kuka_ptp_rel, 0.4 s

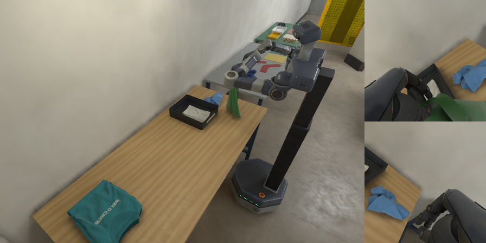R joints 79 91 -70 118 73 -74 41, 458 -289 1221, 9 0 -100, 100 1 9, 0, tips 13 38 121, 25 50 126, 5 54 125, -10 41 58, -21 40 53. L joints 5 92 -76 101 51 -105 86, 456 -49 1214, 9 0 -100, -100 -1 -9, 4, tips 13 -40 122, 23 -60 125, 6 -57 125, -10 -43 56, -22 -42 51. Torso joints 716. Base. Camera -40 1423 1987, 44 -63 -64, -82 -57 0

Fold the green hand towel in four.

R: PTP_REL {A1 0.00, A2 0.55, A3 0.50, A4 -0.17, A5 0.73, A6 -0.19, A7 -0.06}
R: GRIP(0.6)
R: SET_thumb({thumb_x 5.2, thumb_y 31.0, thumb_z -15.2})
R: SET_index({index_x -4.5, index_y -15.1, index_z -8.0})
R: SET_middle({middle_x 0.1, middle_y -15.3, middle_z -8.7})
R: SET_ring({ring_x 0.3, ring_y 0.8, ring_z -1.2})
R: SET_little({little_x -0.4, little_y 1.1, little_z -0.5})
L: PTP_REL {A1 -0.03, A2 0.55, A3 0.26, A4 -0.23, A5 0.54, A6 -0.08, A7 -0.15}
L: GRIP(0.0)
SET_torso({t1 35.0})
